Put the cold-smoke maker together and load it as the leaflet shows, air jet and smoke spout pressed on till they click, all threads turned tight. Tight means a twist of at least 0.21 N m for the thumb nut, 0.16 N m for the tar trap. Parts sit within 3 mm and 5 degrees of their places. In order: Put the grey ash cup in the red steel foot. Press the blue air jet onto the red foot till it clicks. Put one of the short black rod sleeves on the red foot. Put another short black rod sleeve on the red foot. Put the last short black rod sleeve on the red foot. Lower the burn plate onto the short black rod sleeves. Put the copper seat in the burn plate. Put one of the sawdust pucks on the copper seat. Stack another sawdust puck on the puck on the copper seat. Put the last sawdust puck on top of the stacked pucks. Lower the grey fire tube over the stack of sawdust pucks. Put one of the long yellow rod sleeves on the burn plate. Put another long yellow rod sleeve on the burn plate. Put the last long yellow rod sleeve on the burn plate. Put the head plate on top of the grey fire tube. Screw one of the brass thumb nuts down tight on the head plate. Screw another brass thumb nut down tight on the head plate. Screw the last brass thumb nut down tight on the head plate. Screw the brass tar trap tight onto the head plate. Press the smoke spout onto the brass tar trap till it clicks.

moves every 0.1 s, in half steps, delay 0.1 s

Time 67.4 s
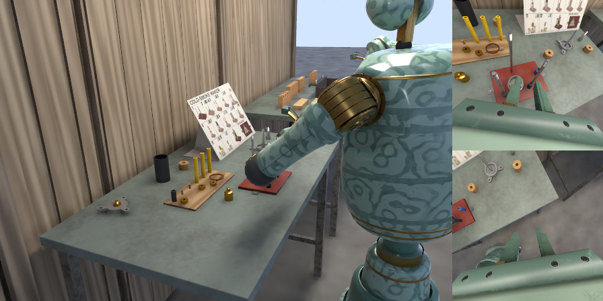C521 R633596651468592525564502576034e709553598 L544620582458566562582499557026e521607497

R550544578522502525500 L478402475491500495500
R549544577521500523500 L474404470490498493500
R546542574521500523500 L469414464488498492500e491470524
R544540570520502522500 L465426461488500492500e422410512
R543540566518502521500 L456434454486500493500e384366490
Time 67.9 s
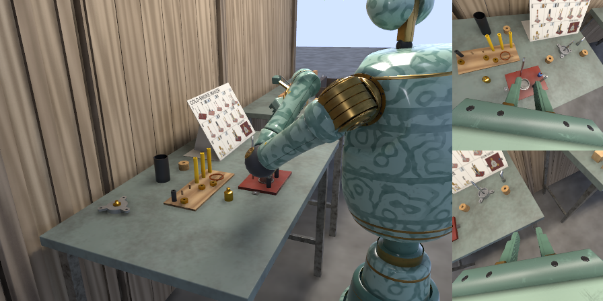C521 R647610674448574542564503577034e715555592 L536593572463575555582499557026e515597502

R540540561517502519500 L451444443483498490500e388360464
R538532555516502517500 L447452436480498485500e409374442
R529524542514502511500 L442462427477500484500e426392421
R517514528510502507500 L437470421475500483500e442412408
R507506512 L437480421475498483500e457440408
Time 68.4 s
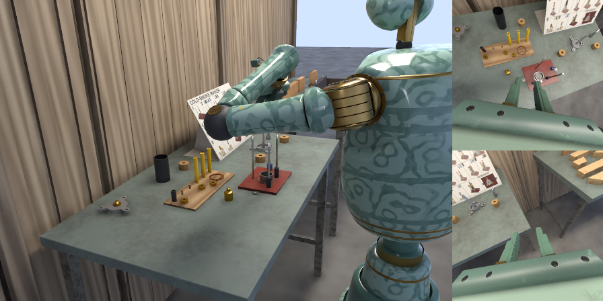C521 R655618688439561550565502576034e710557596 L521581554473588540582500557026e492566485

R500500500501500502500 L447490434480498485500
R499500498 L464496453486500489500
L470498461488500492500
L461500452485500491500
L450500437481500487500
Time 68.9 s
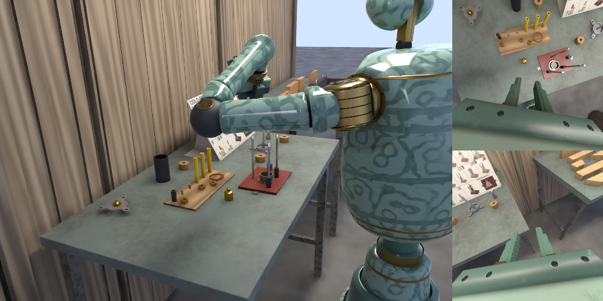C521 R655618688438560551565503576034e710558596 L509580539483595526582499557026e488561468

L440502424477500484500e495474425
L435500417476500485500e499462419
L436500419476498485500e503460429
L444500428478498486500e505468443
L459500448484500489500e505480463
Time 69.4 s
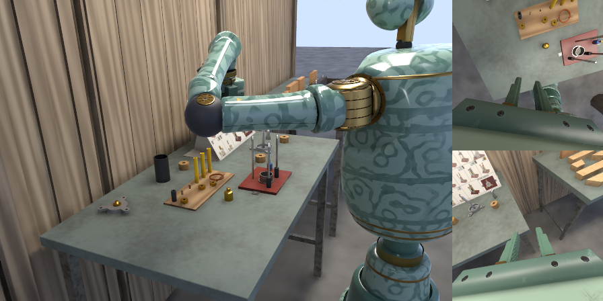C521 R655618688438560551565503576034e710558596 L493581518498600505582499558026e488553448

L475498469491500495500e503488483
L490500487496500500500e501494493
L499500498498500501500
hold
hold
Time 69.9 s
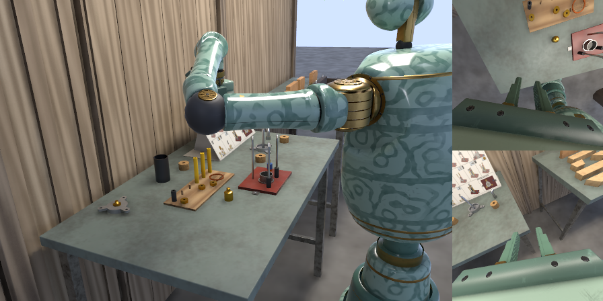C521 R655618688438560551565503576034e710558596 L490581514500600501582499557026e488551446

B500501502
B499503508
B499507516
B498512526
B497516535
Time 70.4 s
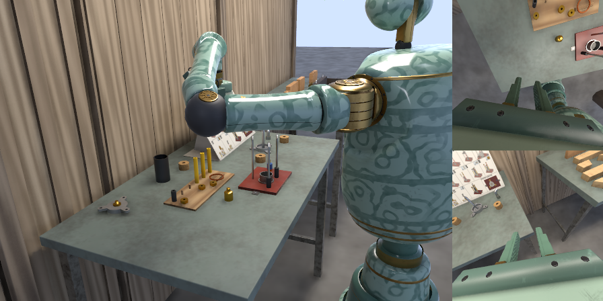C521 R647618687436560548562503578034e707558597 L488581508500600501580500560026e489551441

B496519543
B495522551
B494525558
B494528564
B493530569
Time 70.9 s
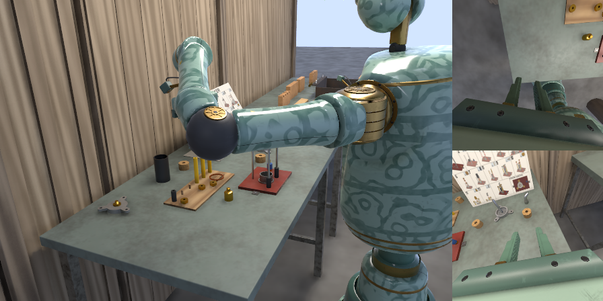C521 R595618677427560533544503590034e671558602 L479581467500600501565499576026e494551400

B492532573
B492533576
B492535579
B492535579
B491535580
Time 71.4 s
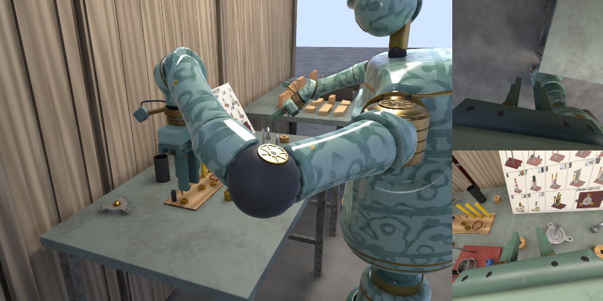C521 R531618644421560511515503599034e626558595 L481581410499600501540499592026e516551351

B491533577
B492533576
B493531572
B494529567
B494527561
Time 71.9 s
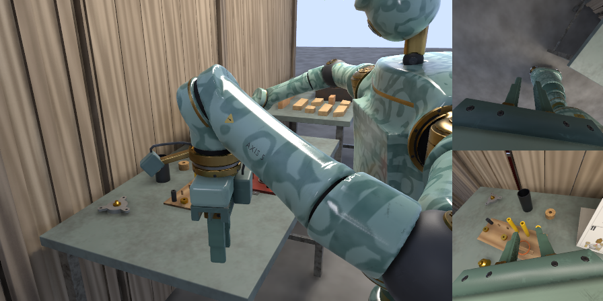C521 R485618601421560490489503599034e593558581 L497581362499600501514499599026e543551317

B494525556
B495521548
B497517540
B498514531
B498510523
